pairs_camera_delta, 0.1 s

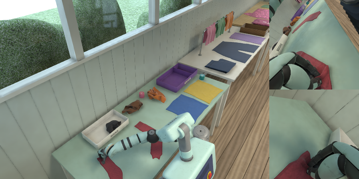R -234 503 1452, 0 78 62, -76 -40 52, 0, tips 13 37 102, 18 47 105, 3 46 103. L -109 669 1218, 6 77 63, -26 62 -74, 0, tips 13 -37 102, 17 -49 104, 3 -49 104. Base. Camera 1267, -5 -80 -59

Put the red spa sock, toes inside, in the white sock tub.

R: position x=+1 y=-1 z=-2 rotation rx=+0.0 ry=+0.0 rz=-0.1 thumb thumb_x=+1 thumb_y=+12 thumb_z=-5 index index_x=-1 index_y=-10 index_z=-4 middle middle_x=+1 middle_y=-3 middle_z=-1 | L: position x=+0 y=-1 z=-1 rotation rx=-0.1 ry=+0.0 rz=-0.1 thumb thumb_x=+1 thumb_y=-12 thumb_z=-5 index index_x=+0 index_y=+10 index_z=-4 middle middle_x=+0 middle_y=+4 middle_z=-1 | base forward=+0 left=+0 turn_left=+0.0
